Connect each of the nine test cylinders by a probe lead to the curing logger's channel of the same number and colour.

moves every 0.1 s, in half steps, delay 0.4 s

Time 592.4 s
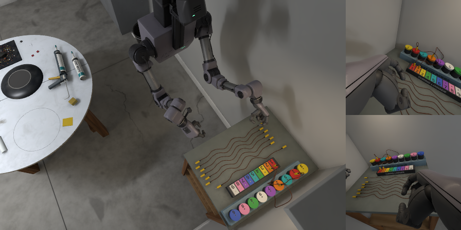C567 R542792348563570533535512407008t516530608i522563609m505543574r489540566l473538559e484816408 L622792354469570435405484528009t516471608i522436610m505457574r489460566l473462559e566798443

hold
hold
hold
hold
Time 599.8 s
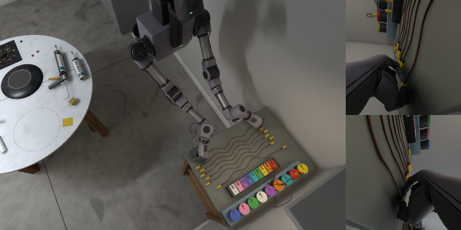C567 R538842312439572466539489409001t516535609i522558610m505543574r489540567l473537559e504803410 L649842376560571536440511579000t515465609i522443610m505457574r489460566l473462559e566801448

R501486503t502507497i499494497m500500497r500500497l500500498 L497488501t503484492i499514492m500500497r500500497
R504470505m500500497l500500498 L494470498499500502500t503486493i499513493m500500497r500500497l500500498
R511452505503500492500m500500497r500500497l500500498 L489452495496498507500t502491496i499509496m500500497l500500498
R514442507507502486500m500500497l500500498 L485440494491496513500t502493497i499507497m500500497r500500497l500500498
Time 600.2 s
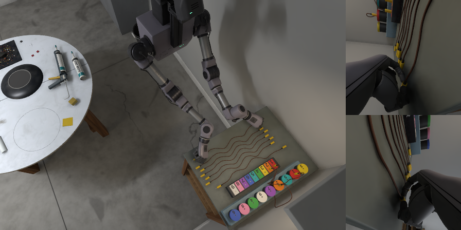C567 R538842312439572466539490409000t514536607i522557609m505543571r489540563l473537557e504803410 L649842376560571536440511579000t515465608i522444609m505457571r489460563l473462557e566801448

R514438512511504476500m500500497r500501497l500501498 L479436495484496520500m500500497l500500498
R513440516516504470500i499493497m500500497r500501497l500501498 L474438499479496527500t502492496i499507495m500500497r500499497l500499498
R509446518517502468500t502509496i499491496m500500497l500501498 L471444504478496529500t502490495i499509494m500500497l500499498
R508448520518502466500t503511495i499490494m500501498r500501498 L468448508477496530500t503489494i499510493l500499498
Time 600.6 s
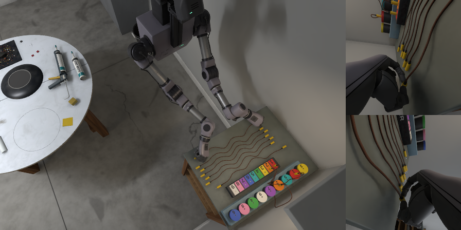C567 R540833313443575468538490408000t515536608i522557609m505544567r489540560l473537554e506802412 L646833375556575534439510578000t515465608i522444610m505457568r489460560l473462555e564801447

R504456522518504466500t503513494i499489493m500501498l500501499 L469456510479496531500t503487493i499512492m500499498r500499499
R503458524518504466500t503514493i499487492r500501499 L468458512479494531500t504486492i499513491l500499499
R500464524518502466500t504516492i499486491r500501499l500501499 L468460515479494531500t504484491i499514490r500499499l500499499
R498466525518502466500t504514493i499487492l500501499 L467464516479496531500t504486493i499513492m500499499r500499499
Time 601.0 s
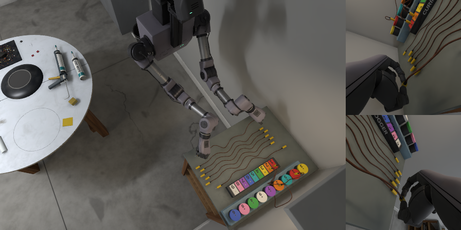C567 R543822317462590478534492406000t515535608i522556609m505544564r488541557l473539552e507801413 L640822375539590522435510575000t514465608i522444609m505457564r488459557l473461552e561801447

R496468527518502466500t503512494i499489493 L466464518476496532500t503488494i499511493l500499499
R496470527517502468500t504514492i499487491 L466468518477496530500t503486493i499512492
R495470528518500466500t503510495i499491494 L465468520479496531500t504485492i499514491
R494470530518500466500t503507497i500493496 L465472520479496531500t504484491
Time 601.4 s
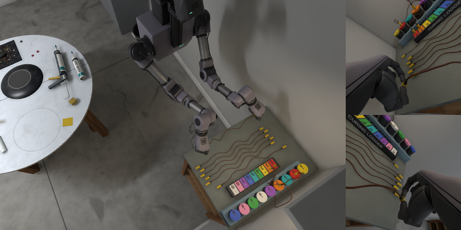C567 R544814324489599493531497405000t515536608i522557609m505545563r488543556l472540551e506802413 L631813378514599505430506571000t514464608i522444609m505455563r488458556l472460551e561802448

R493470532518500466500t503507496 L465472520479496531500t504483491i499516490
R491472530518500466500t503509495i500491495 L464472521479498531500
R490472532520500467500t502508496i499493496 L464472521479498531500
R491470535520500467500 L462472520478496533500
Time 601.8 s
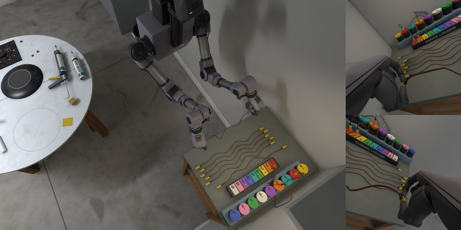C567 R544808330510599504530501405000t515536608i522557609m505545563r488543556l472540551e503804412 L623807381494599490427502569000t514464608i522444610m505455562r488457556l472459550e562805451

R491470535518500466500t502509495i499491495 L462474520479496531500
R489470538519500465500t502511495i499490494 L461474522476496532500
R489470538518500466500t503513494i499489493 L461474522476496532500
R491472538518500466500t503514492i499487491 L463474523479498531500
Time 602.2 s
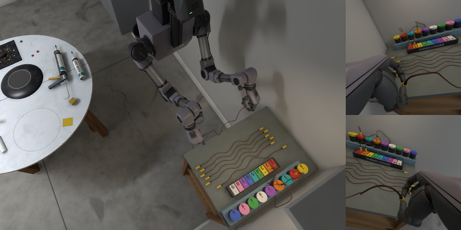C567 R543801337534593517531506405000t515535608i522556609m505545563r488543556l472540551e498808410 L615801385472593474426497567000t514464608i522444610m505455562r488457556l472459550e565808455

R492474533517500471500t504516491i499486490 L468476519482498526500
R494478527514500476500 L473482515485498522500
R495488514t504515492i499486491 L486490507491500513500t505485492i499514490
R499496504503498495500t503510495i499490495 L496496502t504490495i499510494
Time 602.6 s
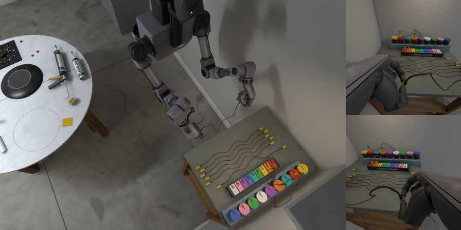C567 R542795346555579527533510406000t515536608i522557609m505545563r488543556l472540551e488813410 L605795389454578458425491566000t514464608i522444610m505455562r488457556l472459550e566813463

Rt503508496i500492496 Lt504492496i499508495
hold
hold
hold
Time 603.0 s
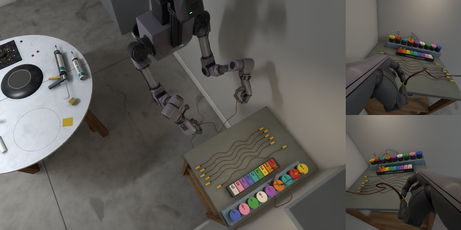C567 R541791350563570533534512407000t515536608i522556609m505545563r488543556l472540551e483815409 L601792391446570453426488566000t514464608i522444610m505455562r488457556l472459550e568816467

hold
L503500499
hold
hold
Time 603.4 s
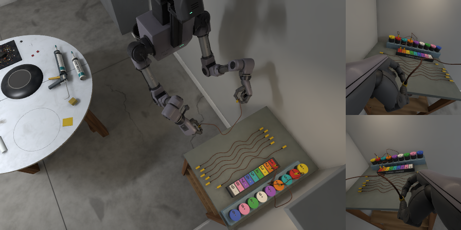C567 R541791350563570533535512407000t515535608i522556610m505545563r488543556l472540551e483815409 L601792391446570453426488566000t515465609i522444610m505455562r488457556l472459550e568816467

hold
hold
B501500500
B508499501
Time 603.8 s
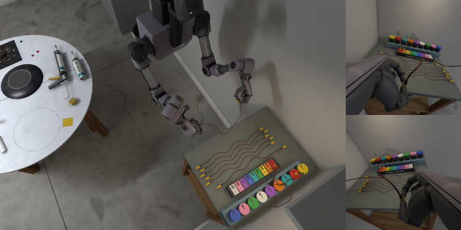C567 R541791350563570533535512407000t515535608i522556610m505545563r488543556l472540551e483815409 L602792391446570453426488566000t515465609i522444610m505455562r488457556l472459550e568816467

B520498504
B534497506
B546496508
B556495510
B561494511
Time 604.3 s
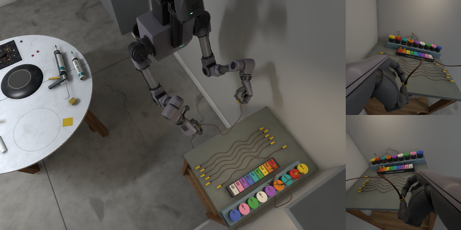C567 R544792346563570533535513407000t515535608i522556610m505545563r488543556l472540551e485815406 L605792387447570453426488566000t515465609i522444610m505455562r488457556l472459550e570816465

B563494512
B559495511
B553496510
B545496508
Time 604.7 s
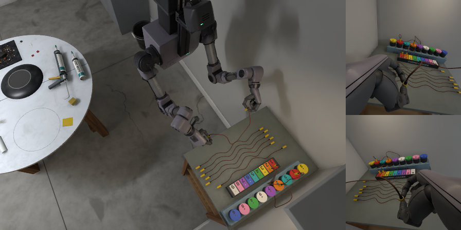C567 R558792329562570535538512408000t515535608i522556610m505545563r488543556l472540551e498815386 L617792372448570451424488564000t515465609i522444610m505455562r488457556l472459550e581816447

B534497506
B520498503
hold
hold
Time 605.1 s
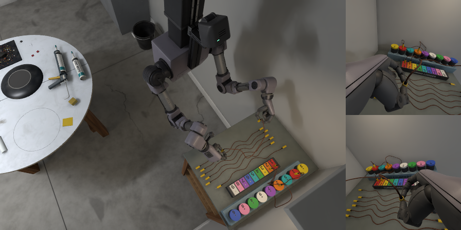C567 R575791310561570537540512409000t515535608i522556610m505545563r488543556l472540551e512815366 L633792355449570450422488562000t515465609i522444610m505455562r488457556l472459550e594816430

hold
hold
hold
hold
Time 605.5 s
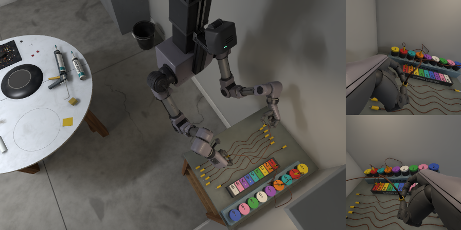C567 R578792307561570537541513410000t515535608i522556610m505545563r488543556l472540551e516815361 L635792352450570450422488561000t515465609i522444610m505455562r488457556l472459550e597816426

hold
hold
hold
hold
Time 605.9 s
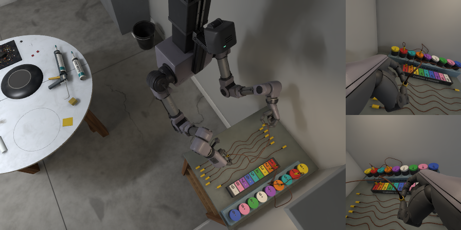C567 R578791307561570537541512410000t515535608i522556610m505545563r488543556l472540551e515815362 L636792352450570449422488561000t515465609i522444610m505455562r488457556l472459550e597816426

R531506486500502500500
R565512472501504498500
R587514464501506498500t502509496i499491495
R591516462500508500500t502511495i499490494
R592520463500508500500t503512494i499488493
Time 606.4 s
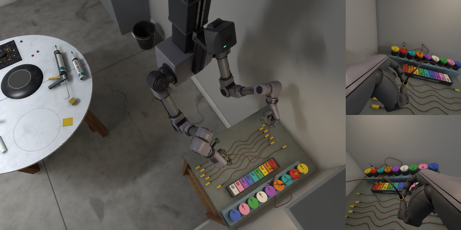C567 R580792305561570537540513409000t515535608i522556610m505545563r488543556l472540551e517815362 L635792352450570449422488561000t515465609i522444610m505455562r488457556l472459550e597816426

R594522464498508499500t503514493i499487492
R594526464498510499500t504516492i499486491
R591530465498510499500t504517491i499484489
R589536468498510499500
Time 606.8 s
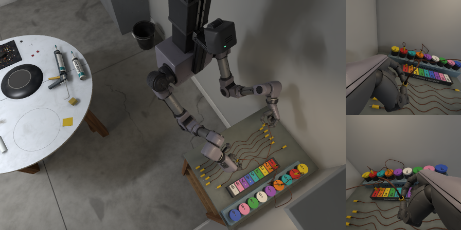C567 R596795298563569535537513408000t515536608i522556610m505545563r488543556l472540551e530807363 L636792352450570449422488561000t515465609i522444610m505455562r488457556l472459550e597816426

R587546469500512500500
R578558478500512500500
R566570483498510499500
R543572493498508499500
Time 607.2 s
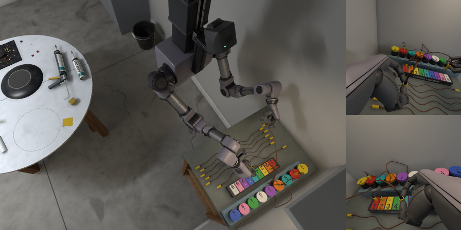C567 R616801291565569532532513406000t515536609i522556610m505545563r488543556l472540551e538799361 L636792352450570449422488561000t515465609i522444610m505455562r488457556l472459550e597816426

R523564500
R509538502
R503514500t503513493i499488492
Rt503508496i499492495
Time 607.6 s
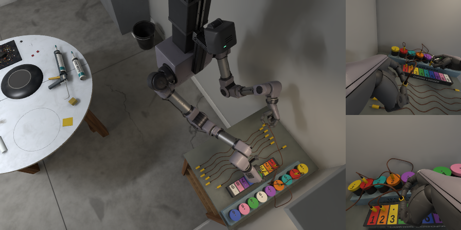C567 R631814286567569528526514404000t515536609i522556610m505545563r488543556l472540551e543793360 L636792352450570449422488561000t515465609i522444610m505455562r488457556l472459550e597816426

hold
hold
hold
R499500502
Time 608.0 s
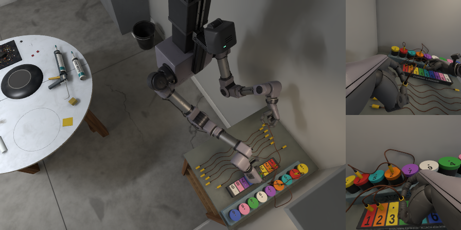C567 R633821286567569527525513404000t515536609i522556610m505545563r488543556l472540551e543794360 L636792352450570449422488561000t515465609i522444610m505455562r488457556l472459550e597816426

hold
hold
hold
hold
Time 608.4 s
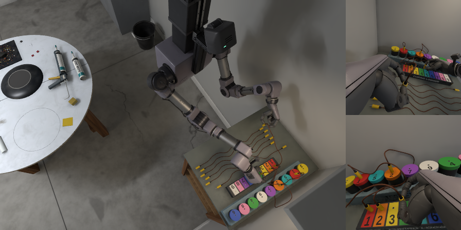C567 R633820286568569527525513404000t516535609i522556610m505545563r488543556l472540551e543794361 L636792352450570449422488561000t515465609i522444610m505455562r488457556l472459550e597816426

R516506505
R534510511500500497500
R542512515498500496500
R540514514498500496500
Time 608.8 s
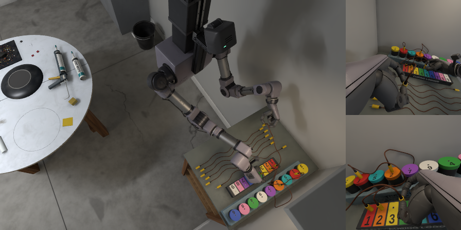C567 R633820287568569527525513404000t516535609i522556610m505545563r488543556l472540551e543794361 L636792352450570449422488561000t515465609i522444610m505455562r488457556l472459550e597816426

R528514509
R516512505
R508512503
R502510501
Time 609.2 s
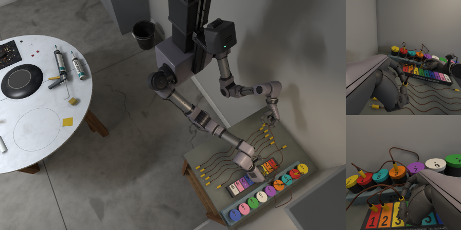C567 R641823289569568526525512404000t516535609i522556610m505545563r488543556l472540551e546790361 L636792352450570449422488561000t515465609i522444610m505455562r488457556l472459550e597816426

R500508500
R498508499
R500506500
R500506500
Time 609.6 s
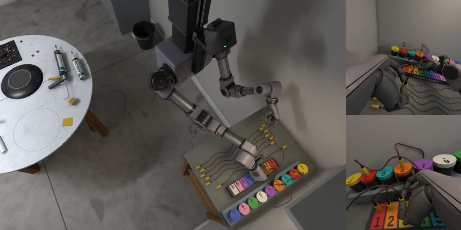C567 R643825290569567526525512404000t516535609i522556610m505545563r488543556l472540551e547788360 L636792352450570449422488561000t515465609i522444610m505455562r488457556l472459550e597816426

R499504502
hold
hold
hold
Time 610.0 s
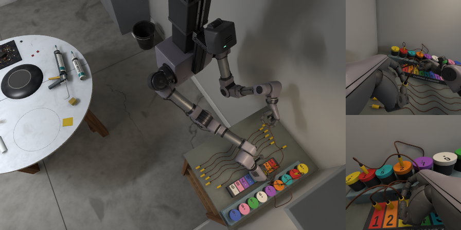C567 R643827290569567526525512404000t516535609i522556610m505545563r488543556l472540551e547788360 L636792352450570449422488561000t515465609i522444610m505455562r488457556l472459550e597816426

hold
hold
hold
hold
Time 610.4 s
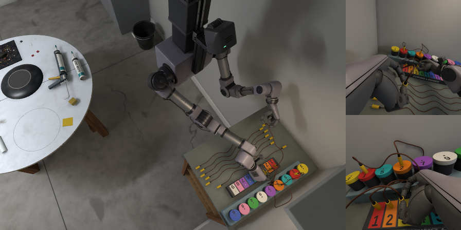C567 R643827290569567526525512404000t516535609i522556610m505545563r488543556l472540551e547788360 L636792352450570449422488561000t515465609i522444610m505455562r488457556l472459550e597816426

R500502500
R499504502
R499506502
R498506503
Rt502510496i499491495
R499504502t502512495i499489494
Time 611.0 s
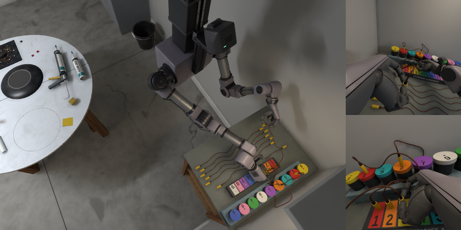C567 R643827290569567526525512404000t516535609i522556610m505545563r488543556l472540551e547788360 L636792352450570449422488561000t515465609i522444610m505455562r488457556l472459550e597816426

Rt502513493i499488492
Rt502515492i499486491
Rt503519489i499482487
Rt504526483i498477481
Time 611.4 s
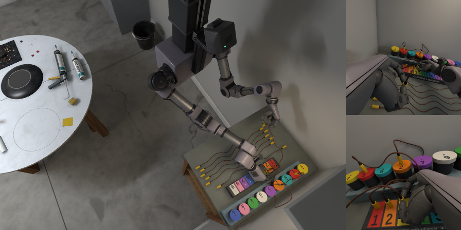C567 R643827290569567526525511404000t516536609i522557610m505545563r488543556l472540551e547789361 L636792352450570449422488561000t515465609i522444610m505455562r488457556l472459550e597816426

Ri498476480
R499506502t505527482
R500508500
R499510502 Lt501492496
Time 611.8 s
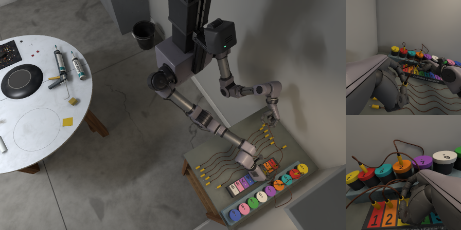C567 R643827290569567526525511404000t516536608i522557610m505545563r488543556l472540551e547789361 L636792352450570449422488561000t515465609i522444610m505455562r488457556l472459550e597816426

R499508502
R498510503
R498512503
R498512503
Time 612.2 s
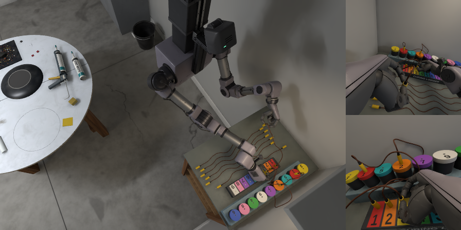C567 R643828290569567526525512404000t516536609i522557610m505545563r488543556l472540551e547788360 L636792352450570449422488561000t515465609i522444610m505455562r488457556l472459550e597816426

R498514503
R498516503
R496518505
R495520506
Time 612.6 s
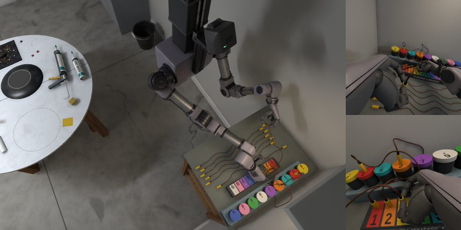C567 R643829290570567526525511404000t516536609i522557610m505545563r488543556l472540551e547789361 L636792351450570449422488561000t514465608i522444610m505455562r488457556l472459550e597816426

R495522506
R495520506
R495520506
R494522508
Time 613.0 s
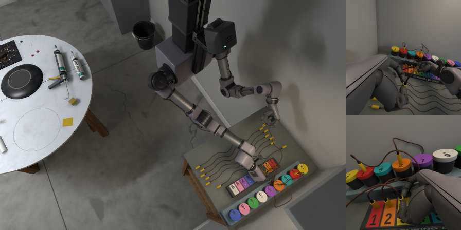C567 R643829290570567526525511404000t516536609i522557610m505545563r488543556l472540551e546789361 L636792351450570449422488561000t514465608i522444610m505455562r488457556l472459550e597816426

R494524508
R494522508503500500500
R495522506
R495520506
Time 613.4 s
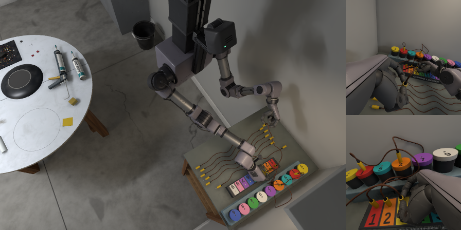C567 R643830290569567525525510404000t516536609i522557610m505545563r488543556l472540550e546789361 L636791351450570449422488561000t514465608i522444610m505455562r488457556l472459550e597816426

R496518505
hold
hold
hold
R498510503t502515492i499486491
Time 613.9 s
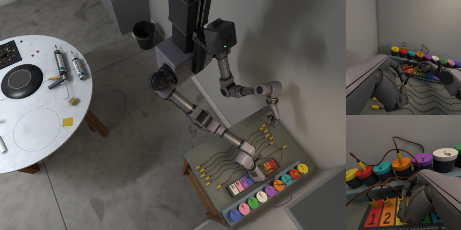C567 R643830290569568525525510404000t516536609i522557610m505545563r488543556l472540550e547789360 L636792351450570449422488561000t514465608i522444610m505455562r488457556l472459550e597816426

R498502499t499500500i500499500
R500500497t500499500i500501500
R498496496t500499500
R483488492t500499500i500502500
R467474487t500498500
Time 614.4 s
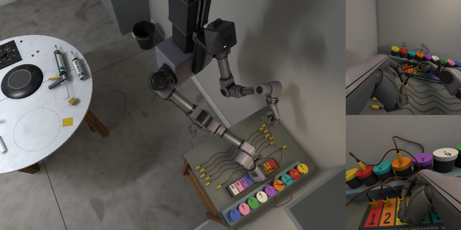C567 R643830290569568526525511404000t516536609i522557610m505545563r488543556l472540550e547788360 L636792352450570449422488561000t514465608i522444610m505455562r488457556l472459550e597816426

R451452485500498500500t500495500i500505500m500499503r500499503l500499502
R441432487m500499507r500499505l500499504
R432426495500494500500m500498507r500499506l500499504
R424432506500492503500i500502500m500499507r500499506l500499505
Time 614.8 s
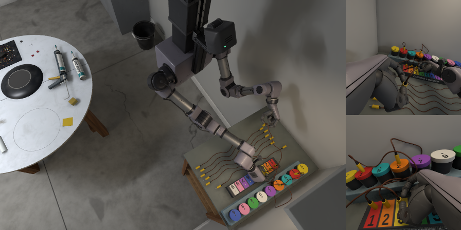C567 R639827288569567526525512404002t516534609i522558610m505545563r488543556l472540551e545791360 L636792352450570449422488561000t514465608i522444610m505455562r488457556l472459550e597816426

R415438518500490503500m500500505r500499505l500499505
R412446525502490501500m500501504r500499504
R408452530502490501500l500499503
R407454534500490503500 Lt503492496
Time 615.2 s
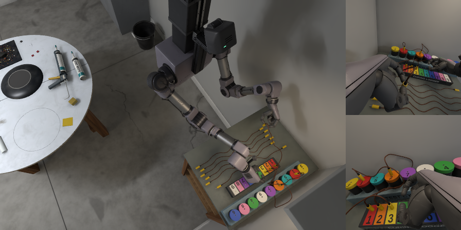C567 R625813287568568528528511405008t516530609i522563610m505543570r488541562l473539555e539799362 L636792352450570449422488561000t514465608i522444610m505455562r488457556l472459550e597816426

R408460537500490503500
R409462538500490503500
R408464540500492503500
R410464541500492503500
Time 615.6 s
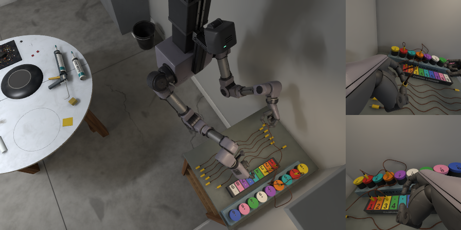C567 R606802294565569532533512406009t516530609i522563610m505543574r489540566l473537559e531807364 L636792352450570449422488561000t514465608i522444610m505455562r488457556l472459550e597816426

R422470538500492503500
R439476529
R464486517502496501500
hold
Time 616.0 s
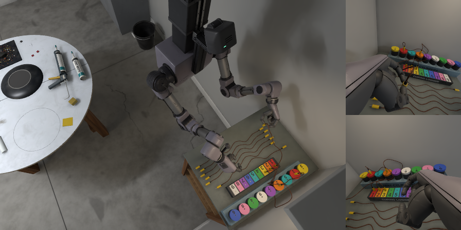C567 R586795302563570535538511408009t516530609i522563610m505544574r489540566l473537560e522813364 L636792352450570449422488561000t515465608i522444610m505455562r488457556l472459550e597816426

hold
hold
B500500499
B507499490
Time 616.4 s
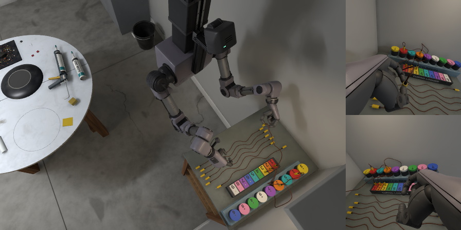C567 R578791306561570536540512409009t516530609i522563610m505544574r489540566l473537560e516815362 L636792352450570449422488561000t515465608i522444610m505455562r488457556l472459550e597816426

B518498477
B524497471
B518498479
hold
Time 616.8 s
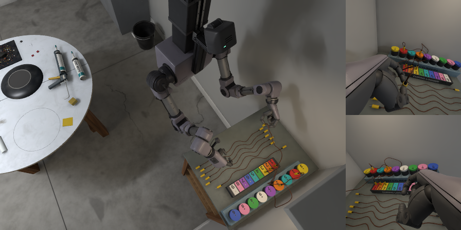C567 R576792305561570536539513409009t516530609i522563610m505544574r489540566l473537560e516815361 L635792349449570451423488563000t515465608i522444610m505455562r488457556l472459550e597816424

hold
hold
hold
hold
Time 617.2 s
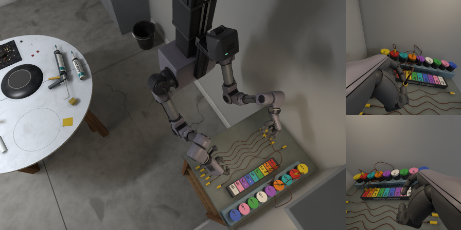C567 R573791296563570532534512407009t516530609i522563610m505544574r489540566l473537560e515815355 L633792337446570453426488566000t515465608i522444610m505455562r488457556l472459550e600816413

hold
hold
hold
L536494483500490500500
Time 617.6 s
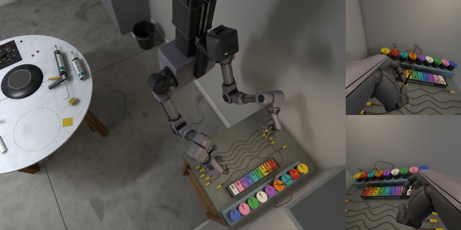C567 R573791296563570533534512407009t516530609i522563610m505544574r489540566l473537560e515815356 L633792337446570453426488566000t515465608i522444610m505455562r488457556l472459550e600816414

L571488466500480500500
L594484457498476499500
L599486454498474499500t502490495i499509494
L599488454498470499500t503488494i499511493
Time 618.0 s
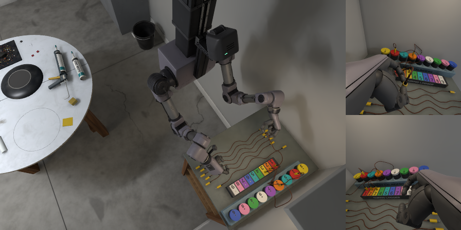C567 R573791296563570533534512407009t516530609i522563610m505544574r489540566l473537560e515815356 L636791336447570452424488564000t515465608i522444610m505455562r488457556l472459550e601815413

L601488450498468499500t503487494i499512492
L601492450498468499500t504485493i499514491
L600496452498468499500t504484492i499515490
L600504452498466499500t504483491i499516489
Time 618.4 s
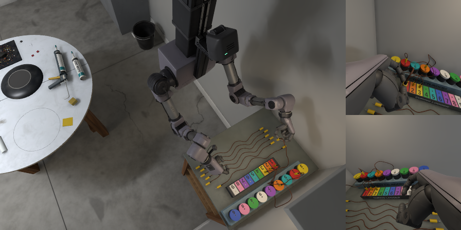C567 R573791296563570532534512407009t516530609i522563610m505544574r489540566l473537560e515815356 L659788325459570441413488547000t515465608i522444610m505455562r488457556l472459550e611807409

L596512451498464499500
L583532452498460499500
L566550456498460499500
L538564465498472499500
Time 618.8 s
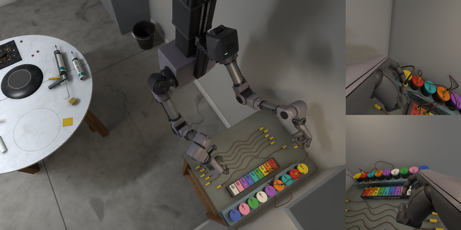C567 R573791296563570532534512407009t516530609i522563610m505544574r489540566l473537560e515815356 L681788315473569433404488527000t515465609i522444610m505455562r488457556l472459550e618797402

L516564477498486499500
L502544489498494499500
Lt504485492i499514491
Lt503490495i499510494
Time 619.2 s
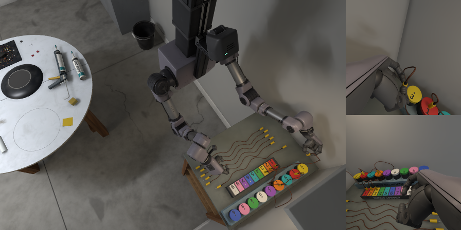C567 R573791296563570532534512407009t516530609i522563610m505544574r489540566l473537560e515815356 L693797307487569428401488506000t515465609i522444610m505455562r488457556l472459550e619790396

Lt502492496i499508495
hold
hold
hold
